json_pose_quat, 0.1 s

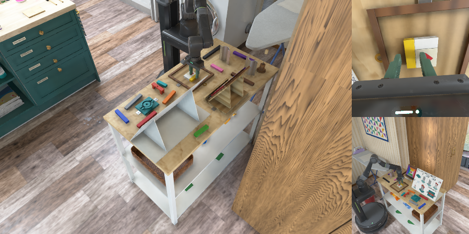R 471 -426 882, 0 0 -100, -100 2 0, 38. Base. Camera 1234 -1354 1949, -45 44 -78, 73 68 -4
{"arm": {"position": [0.471, -0.426, 0.882], "rotation": [0.001, -0.700, 0.714, 0.000], "gripper": 0.038}, "base": [0.000, 0.000, 0.000]}

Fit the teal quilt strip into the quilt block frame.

{"arm": {"position": [0.462, -0.437, 0.897], "rotation": [0.001, -0.704, 0.710, 0.001], "gripper": 0.078}}
